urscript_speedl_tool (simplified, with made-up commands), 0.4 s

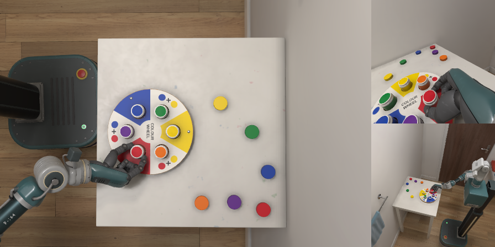R -156 1012 -45, 51 65 56, 73 1 -68, 19, tips 15 23 124, 15 68 125, 7 45 62, -10 43 56, -22 42 51. Camera 1052, -3 100 3, 100 3 0

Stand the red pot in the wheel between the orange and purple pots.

speedl(in_tool([0.004, 0.002, -0.006, 0.00, 0.00, 0.00]), a=5)
rq_move(196)
set_thumb([-0.003, -0.030, 0.005])
set_index([-0.006, 0.029, 0.005])
set_middle([0.000, 0.000, 0.000])
set_ring([0.000, 0.000, 0.000])
set_little([0.000, 0.000, 0.000])
